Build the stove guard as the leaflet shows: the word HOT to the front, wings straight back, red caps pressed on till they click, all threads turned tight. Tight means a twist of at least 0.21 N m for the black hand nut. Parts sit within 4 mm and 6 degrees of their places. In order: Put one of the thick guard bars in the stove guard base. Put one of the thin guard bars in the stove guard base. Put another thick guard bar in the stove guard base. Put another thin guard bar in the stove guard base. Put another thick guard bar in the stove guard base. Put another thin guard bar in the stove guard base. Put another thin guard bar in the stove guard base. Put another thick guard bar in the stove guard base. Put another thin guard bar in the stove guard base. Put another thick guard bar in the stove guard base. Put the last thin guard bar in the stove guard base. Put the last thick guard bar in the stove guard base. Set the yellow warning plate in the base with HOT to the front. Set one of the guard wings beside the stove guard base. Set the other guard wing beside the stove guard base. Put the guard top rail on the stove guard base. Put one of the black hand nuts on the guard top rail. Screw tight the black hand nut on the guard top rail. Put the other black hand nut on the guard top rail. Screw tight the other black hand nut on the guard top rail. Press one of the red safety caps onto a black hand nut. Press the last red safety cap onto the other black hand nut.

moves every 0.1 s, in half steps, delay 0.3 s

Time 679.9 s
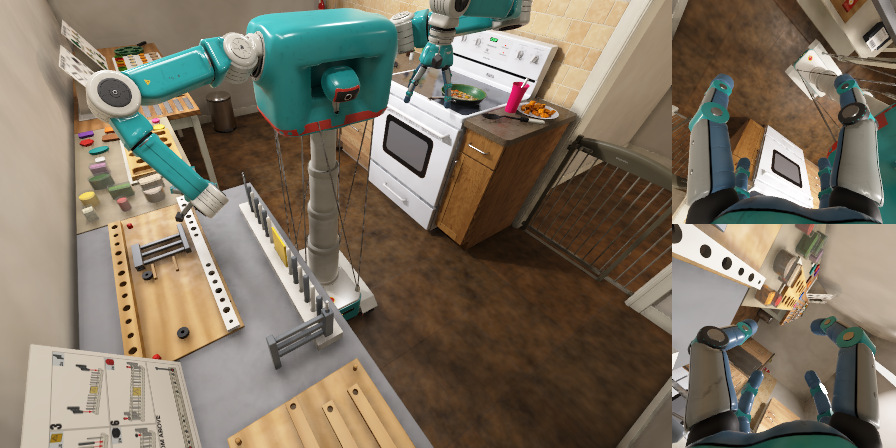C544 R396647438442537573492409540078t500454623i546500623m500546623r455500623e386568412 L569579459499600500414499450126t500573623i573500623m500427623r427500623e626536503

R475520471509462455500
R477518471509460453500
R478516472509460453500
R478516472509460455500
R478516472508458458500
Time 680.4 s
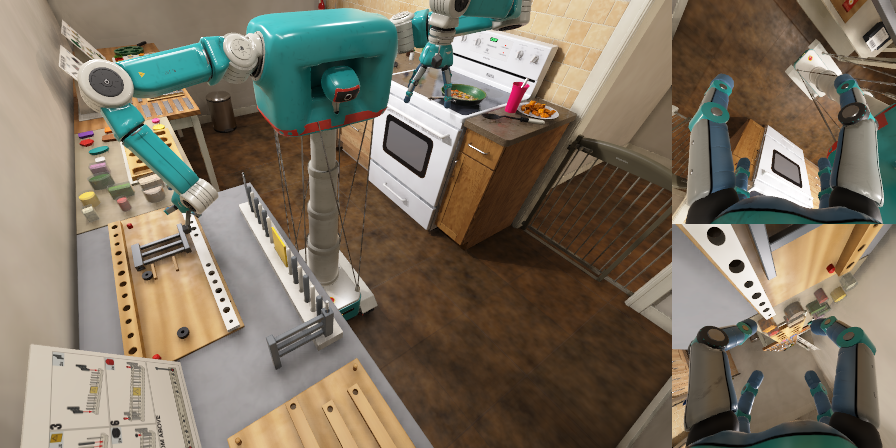C544 R389654430441557557442421520078t500454623i546500623m500546623r455500623e382564416 L569579459499600500414499450126t500573623i573500623m500427623r427500623e626536503

R480514472506456458500
R483512475506456458500
R483512475505456459500
R484510476504454462500
R484510478502452462500
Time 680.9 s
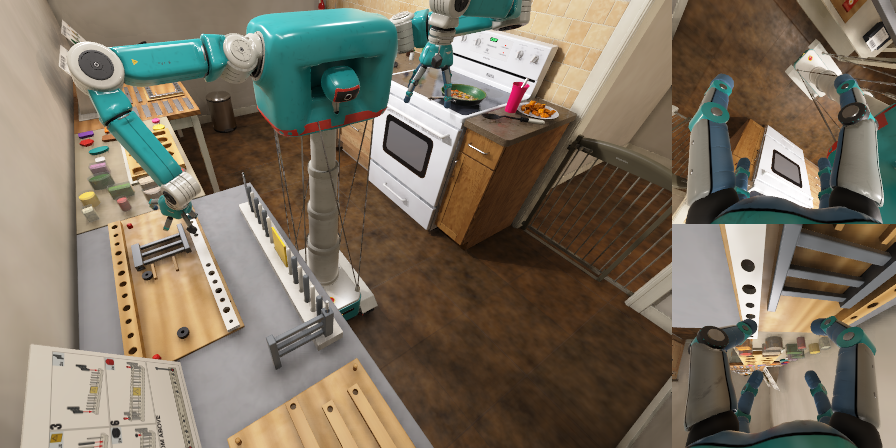C544 R383660421450577540413452485078t500454623i546500623m500546623r455500623e378557421 L569579459499600500414499450126t500573623i573500623m500427623r427500623e626536503

R488510481502452462500
R489508483501450465500
R489508483497450467500
R492508486495448467500
R495508487494448470500
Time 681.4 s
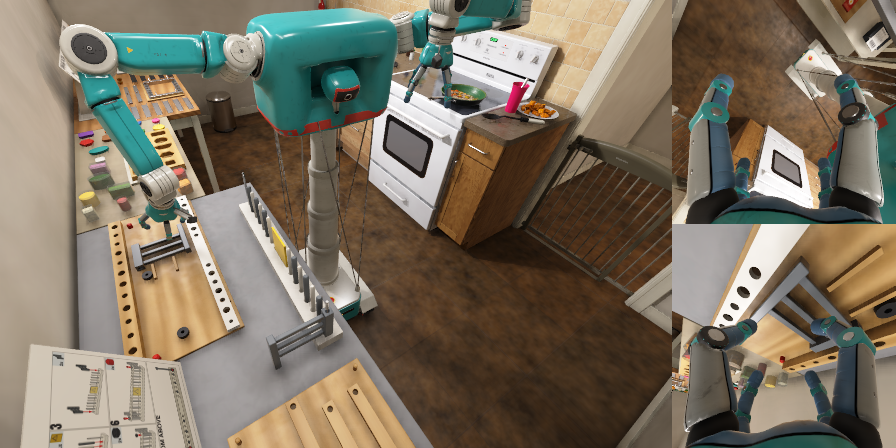C544 R380664414468591525418486445078t500454623i546500623m500546623r455500623e375551427 L569579460499600500414499450126t500573623i573500623m500427623r427500623e626536503

R495508489492448471500
R496510491489448474500
R497514493488450477500
R498524494491464484500
R498532496494480492500
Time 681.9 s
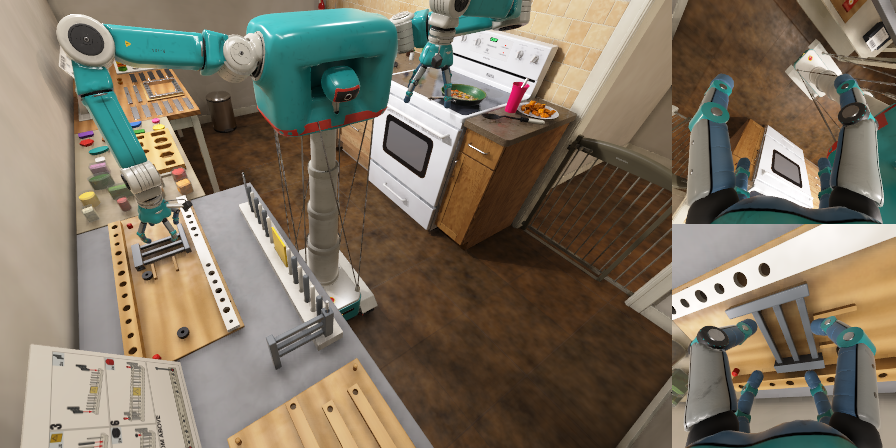C544 R379667409488599509451502413078t500454623i546500623m500546623r455500623e373547430 L569579460499600500414499450126t500573623i573500623m500427623r427500623e626536503

R500522500
R501506502
hold
hold
hold
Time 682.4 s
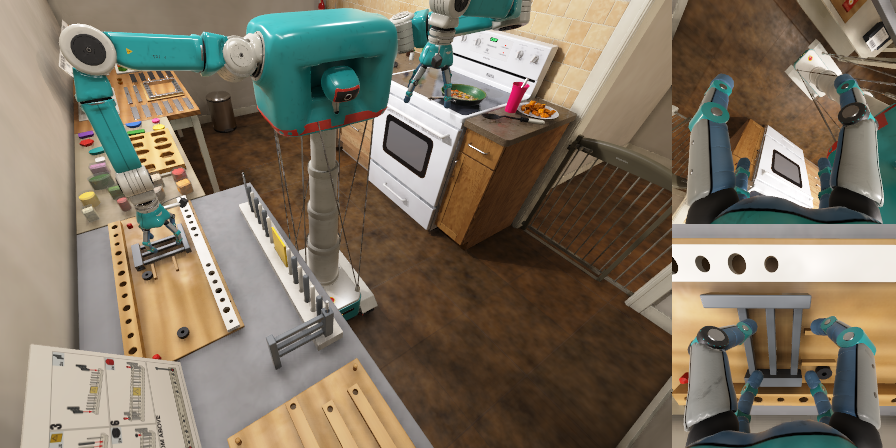C544 R379673408500600500477500403078t500454623i546500623m500546623r455500623e373550429 L569579459499600500414499450126t500573623i573500623m500427623r427500623e626536503

hold
hold
R492510497
R486526493
R489538494499498498500e509534479
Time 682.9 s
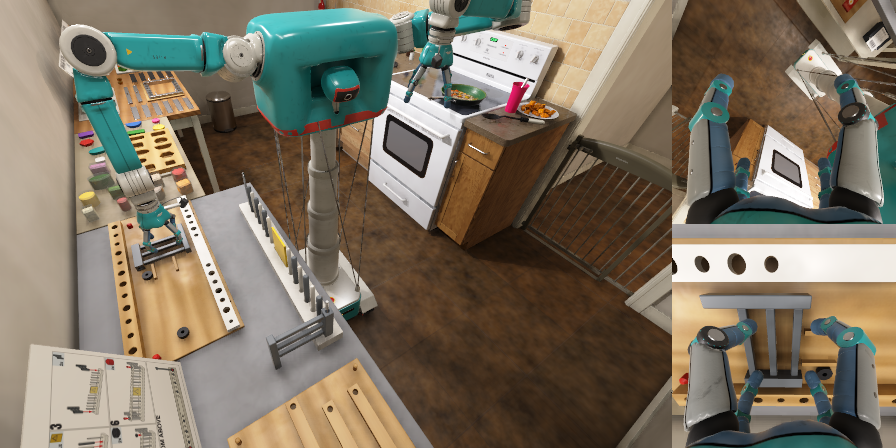C544 R379673408500600500477500403078t500454623i546500623m500546623r455500623e373550429 L569579460499600500414499450126t500573623i573500623m500427623r427500623e626536503

R492540497
R498536496
R498528501
R498514501
R498504501
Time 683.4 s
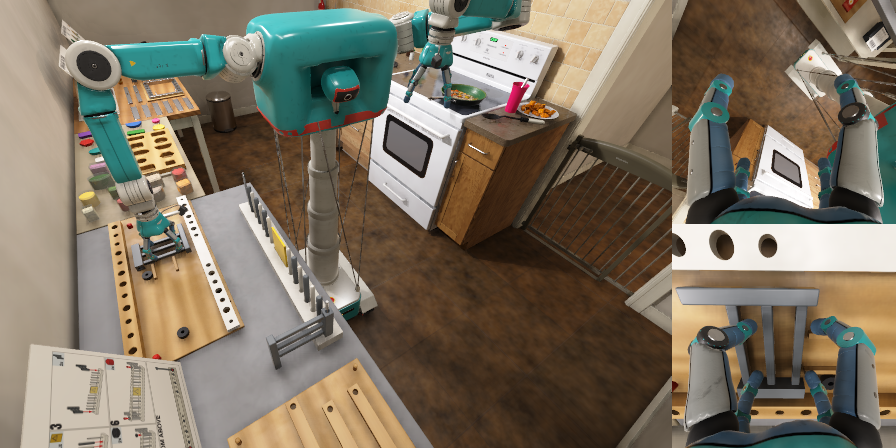C544 R376681406501600499478499402078t500454623i546500623m500546623r455500623e374557426 L569579459499600500414499450126t500573623i573500623m500427623r427500623e626536503

hold
hold
Rt500504500i496500500m500496500r504500500
Rt500505500i495500500m500495500r505500500
Rt500505500i495500500
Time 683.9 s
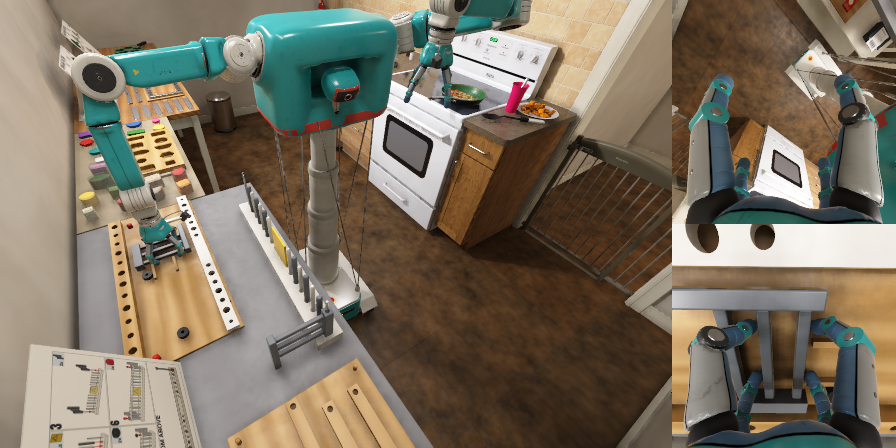C544 R376685406500600499478499402078t500454623i546500623m500546623r455500623e375561424 L569579460499600500414499450126t500573623i573500623m500427623r427500623e626536503

Rt500505500i495500500m500495500r500500499
Rt500499500i501500500m500495500r499500500
Rt500505499i492500499m500492499r509500499
Rt500515497i479500495m500480495r523500495
Rt500524493i467500489m500469489r534500489
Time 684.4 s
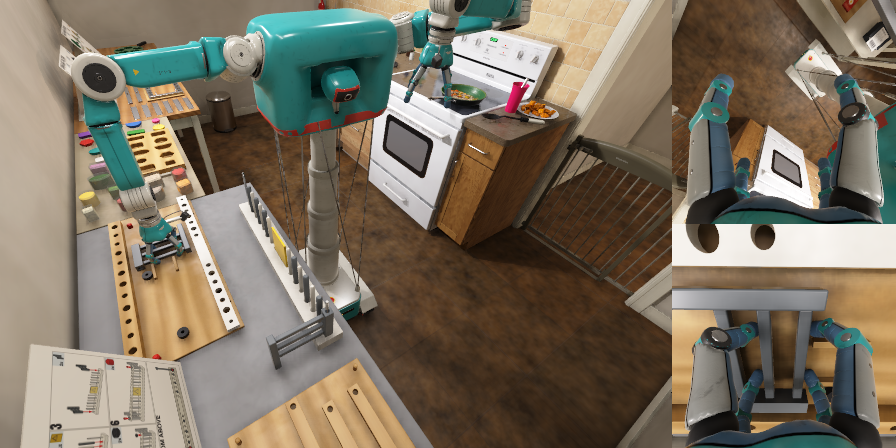C544 R376685406500600499478499402069t500459623i542500623m500542623r457500623e375561424 L569579460499600500414499450126t500573623i573500623m500427623r427500623e626536503

Rt500524493i467500488m500467488r535500488
Rm500468488
Rr533500488
hold
hold
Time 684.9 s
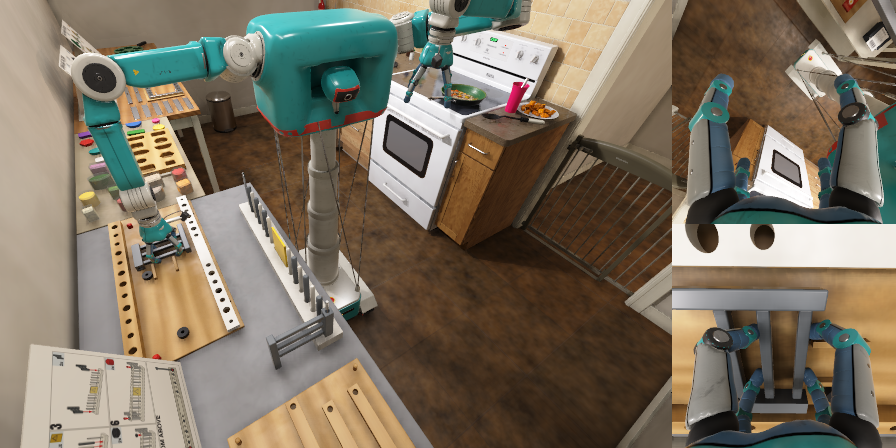C544 R376685406500600499478499402064t500461623i539500623m500538623r460500623e375561424 L569579460499600500414499450126t500573623i573500623m500427623r427500623e626536503

R501476502
R501454502501504502500
R507438501507518506500
R517434504514532512500
R521444504516544517500
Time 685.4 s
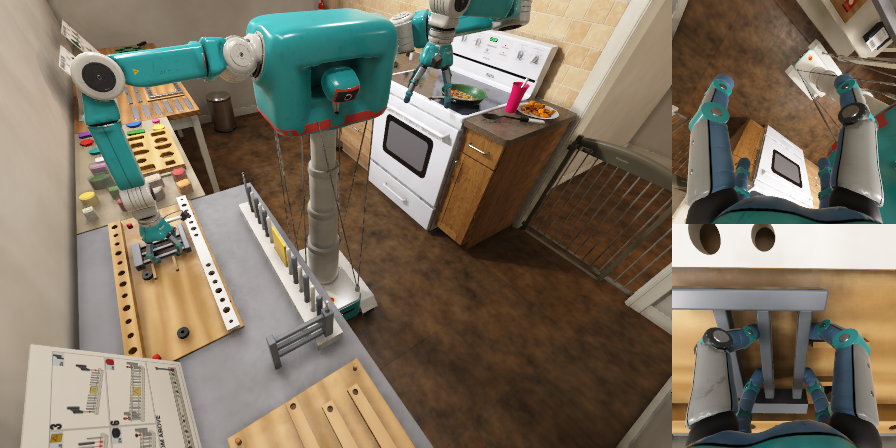C544 R376683406500600499478499402063t500461623i539500623m500538623r460500623e374560425 L569579459499600500414499450126t500573623i573500623m500427623r427500623e626536503

R524458505517550521500
R525470509519550525500
R527474513516550528500
R528476514513548531500
R527478517512546534500
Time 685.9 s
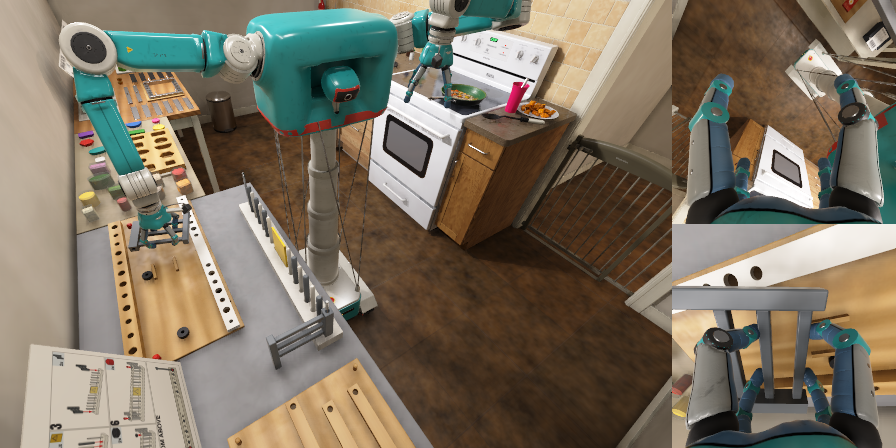C544 R381669407490599513448506415063t500461623i539500623m500538623r460500623e374550428 L569579460499600500414499450126t500573623i573500623m500427623r427500623e626536503

R530478520508546536500
R529478523505544539500
R528478525504542542500
R529476527502542542500
R529472529501540543500
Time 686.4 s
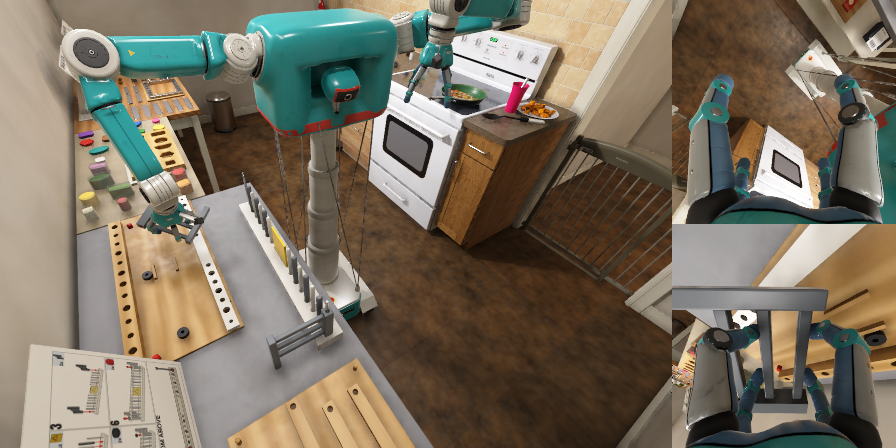C544 R388663412472590534416493447063t500461623i539500623m500538623r460500623e377553423 L569579460499600500414499450126t500573623i573500623m500427623r427500623e626536503

R529472533499538544500
R530470535498538546500e527520471
R528468536496536547500
R526466537494534548500
R527466539492532549500
